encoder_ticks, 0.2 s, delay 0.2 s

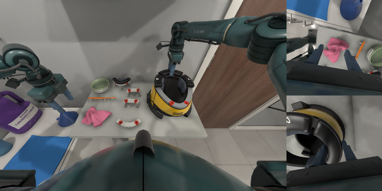R joints 108 15 -123 53 -60 80 120, 606 -163 162, 1 0 -100, 100 0 1, 43. L joints 93 78 -87 120 -87 94 -47, 366 340 150, 0 0 -100, 100 0 0, 60. Torso joints 432. Base. Head 0 47. Camera 105 0 480, 68 0 -73, 0 -100 0
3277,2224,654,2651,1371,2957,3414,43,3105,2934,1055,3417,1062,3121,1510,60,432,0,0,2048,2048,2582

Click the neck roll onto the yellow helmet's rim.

3283,2226,655,2660,1371,2961,3418,33,3106,2934,1056,3416,1064,3124,1509,60,431,0,0,2048,2048,2582
